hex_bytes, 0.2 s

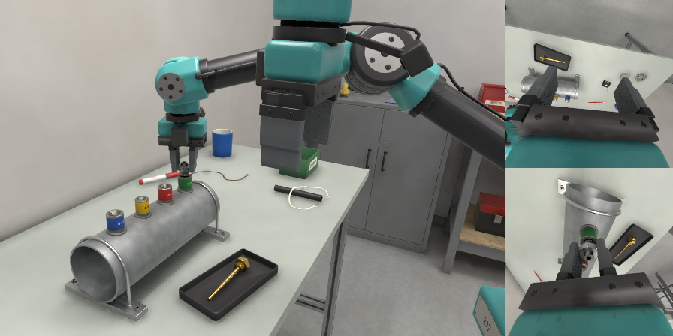R -140 298 793, 1 100 0, 100 -1 -3, 26. L 55 117 389, 0 100 0, -44 0 -90, 94. Camera 1305, 1 35 94, 100 -4 0

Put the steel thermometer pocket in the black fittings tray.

80180178D8007FF84EC7C800800800800800800000
